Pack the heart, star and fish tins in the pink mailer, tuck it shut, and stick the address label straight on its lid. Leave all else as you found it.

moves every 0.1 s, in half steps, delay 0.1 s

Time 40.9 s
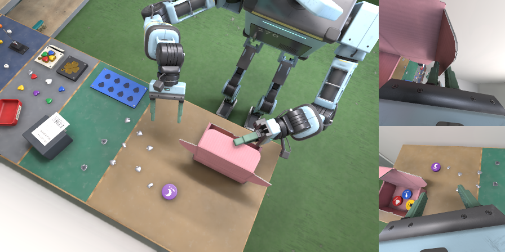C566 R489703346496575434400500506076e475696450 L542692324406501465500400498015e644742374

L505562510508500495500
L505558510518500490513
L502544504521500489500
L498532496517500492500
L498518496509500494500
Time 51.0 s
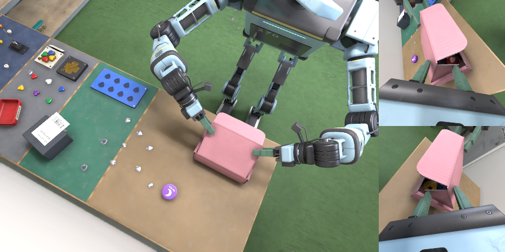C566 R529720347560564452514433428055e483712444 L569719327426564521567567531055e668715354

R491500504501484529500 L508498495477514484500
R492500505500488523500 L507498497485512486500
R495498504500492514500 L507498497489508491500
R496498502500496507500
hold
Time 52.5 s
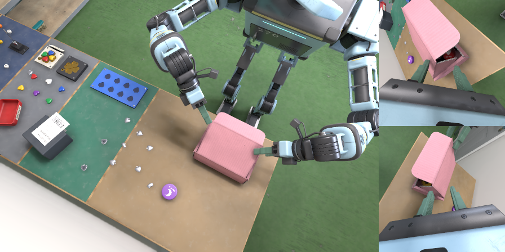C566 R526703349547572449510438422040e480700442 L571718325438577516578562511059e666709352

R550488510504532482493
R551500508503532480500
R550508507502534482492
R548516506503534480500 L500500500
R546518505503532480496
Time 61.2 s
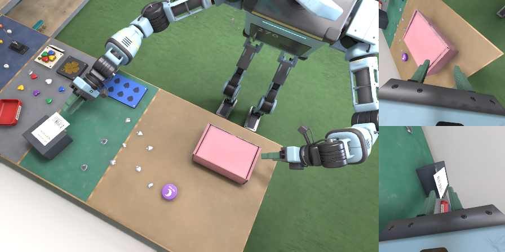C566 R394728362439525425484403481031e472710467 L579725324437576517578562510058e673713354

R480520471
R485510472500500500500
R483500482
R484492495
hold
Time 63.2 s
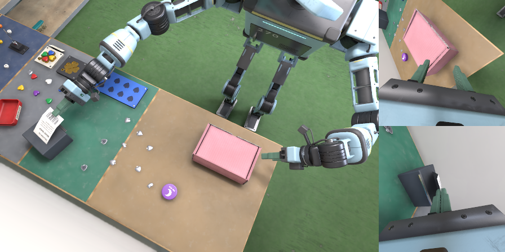C566 R388719355438521424487402484000e474698453 L579725324437576517578562510058e673713354

R509462496492492495500
R510468495491492492500
R512470496493490493500
R531468491487484490500 Le500502500
R556464485482478484500
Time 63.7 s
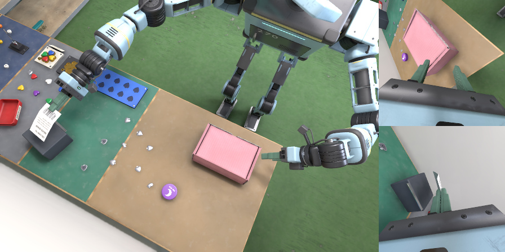C566 R392710354445519419482402489000e471692457 L579725324437576517578562511058e673714353

R577454482476476482500 L498494499
R590474483478474482500
R599466481478474482500
R605466483477476484500
R610464486479478485500
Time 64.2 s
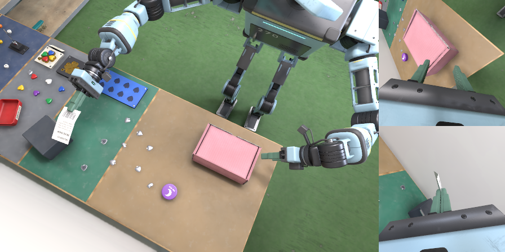C566 R414699349467508406467406503000e468695468 L579725324437576517578562510058e673713354

R612466487482478487500
R611466489483480489500
R607472491486484492500e495460520
R605474494490488494500e496454514
R608478496493490496500e498458511
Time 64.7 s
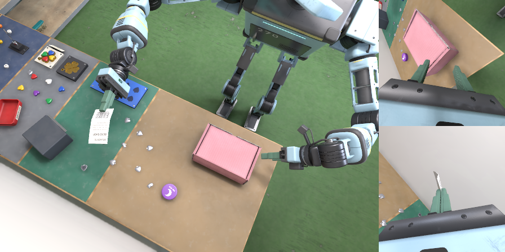C566 R444690346484496401456411511000e467689475 L579724324437576517578562510058e673713354

R609486499494492499500e500462504
R609492499497494501500
R610496497501496503500
R610500500504498505500
R608508501506500506500
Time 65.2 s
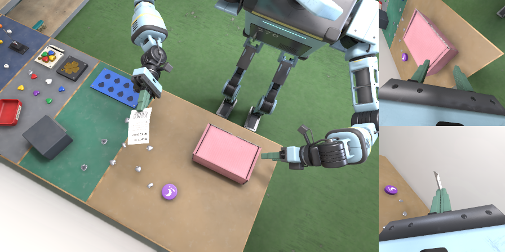C566 R473687346489493401455411511000e467678475 L579725324437576517578562510058e673713354

R608514501508504510500
R605522502511506512500
R604528503515510514500e522462438
R601534504518512516500e532456426
R599538503522514518500
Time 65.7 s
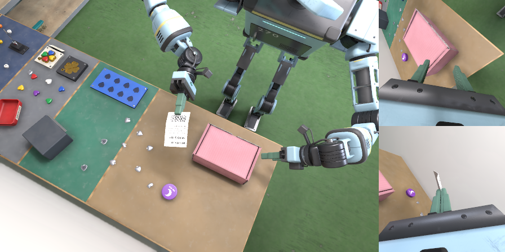C566 R502693346484502401466406504000e470669464 L579724324437576517578562510058e673713354

R592544503523516519500
R586542502522518521500
R579544502524520522500
R570540501525520520500e577476409
R552532499521516515500e568476432
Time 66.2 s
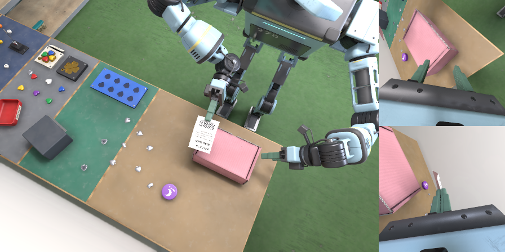C566 R526705347466519408484402486000e485661439 L579725324437576517578562510058e673713354

R534522498514510511500e553488453
R517514499507506507500e530494474
R506506499
hold
hold
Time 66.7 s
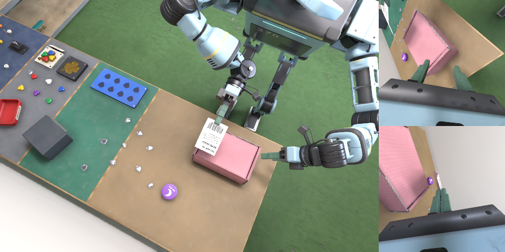C566 R533709347458524412490403478000e497657427 L579725324437576517578562510058e673713354

hold
hold
R517504492
R535512482
R551518471
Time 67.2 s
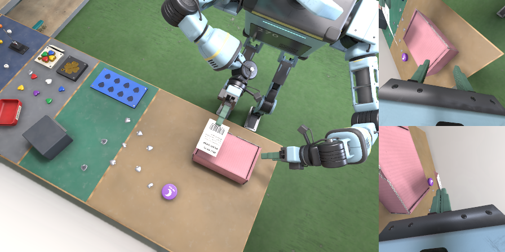C566 R535710345458524412490403478000e498658426 L579724324437576517578562510058e673713354

R559522466
R555532473
R544542482
R525548494
R510548504
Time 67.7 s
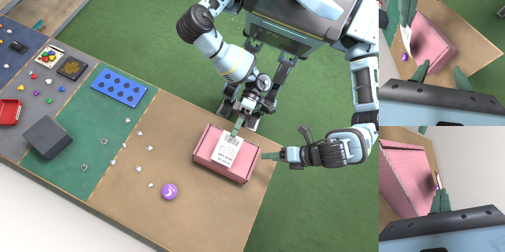C566 R548718338458524412490403478000e510665415 L579725324437576517578562510058e673713354

R504542509
R502534508
R503528507
R504520505500500500514
R502506504
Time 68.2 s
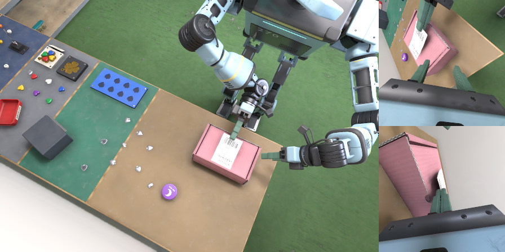C566 R549728340458524412490403478002e512672412 L579725324437576517578562510058e673713354

R500492500
R500492500
hold
hold
hold
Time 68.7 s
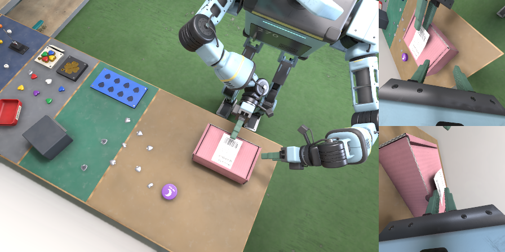C566 R549727340458524412490403478014e512672412 L579725324437576517578562510058e673713354

hold
R504498512 L496498500506494499500
R510496525 L489494498512488496495
R514496535 L485490498519482495500
R512494538 L480486497522478495489
R508486547501498498500 L479486496525476494500
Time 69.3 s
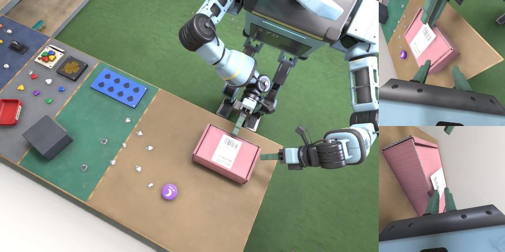C566 R551727345458524412490403478014e513671412 L577723323438576518578559522053e671712353

R506474555503498499521 L476486497526476495491
R505454553503498499500 L477484495525474494500
R504436543503496499535 L478486498525474494490
R504422531 L478486498526474495500
R503416521502500501530 L477488500528474494491
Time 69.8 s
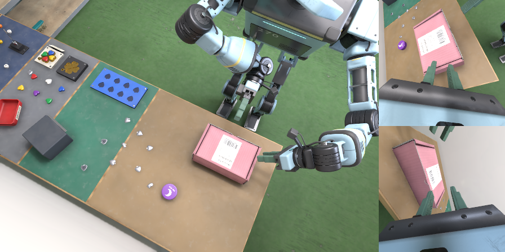C566 R553717358461526412489403476049e509663416 L571719322437575522572545553024e664709352

R503412514 L478490498526474492500
R504408512498500499509 L478490498525474494500
R504408509498502499500 L478492501525474494500
R505412508497504501500 L479494503525476494500
R503432507497504501500 L480498502525476494500
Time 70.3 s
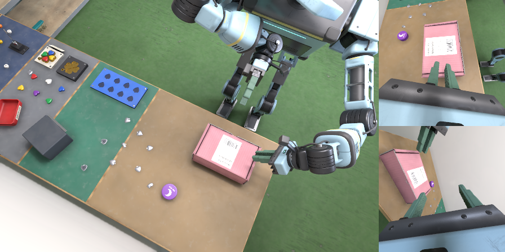C566 R554693363461526412489403476080e506649424 L565717322436573525558524578015e657706351

R501454506497504501500 L482500503524476496497
R501476503 L485500505518482497500
L492500502511488497500
L496500500506494499500
hold
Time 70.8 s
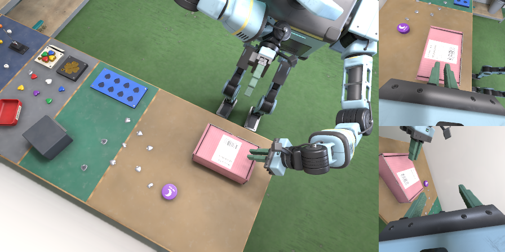C566 R555681364458525412489403478080e506643428 L560716323435571527543506590012e654706351

hold
hold
L486508508
L472518515
L456526522
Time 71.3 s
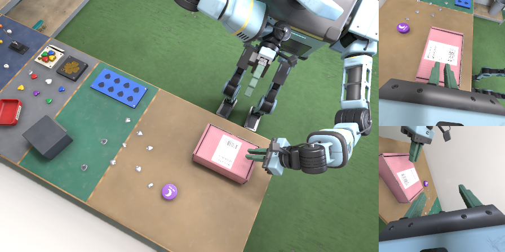C566 R555681364458524412489403478080e506643428 L558717324435571527543505590012e653707352

L448530524500502500500
L445532525
L449532522
L464528516
L482524510
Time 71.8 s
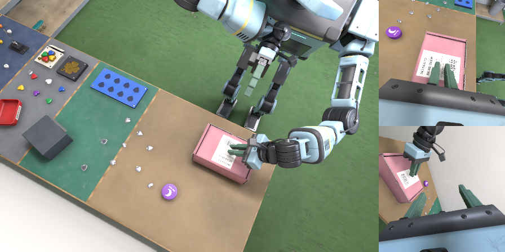C566 R555682364458524412489403478080e506643428 L545726331435571528544505590012e644710354

L493520503
L497518501500500500540
L497510501500500500540
L499506502500500500540
L501506503500500500540
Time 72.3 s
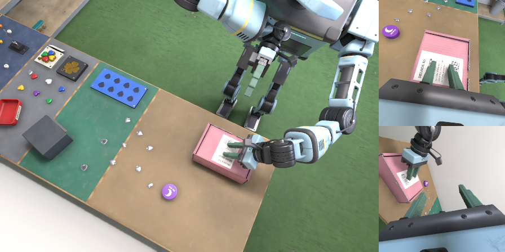C566 R555682364458524412489403478080e506643428 L543729331434570527543506590037e643711355

L501506503500502500540
L501508503501502498531
hold
hold
hold
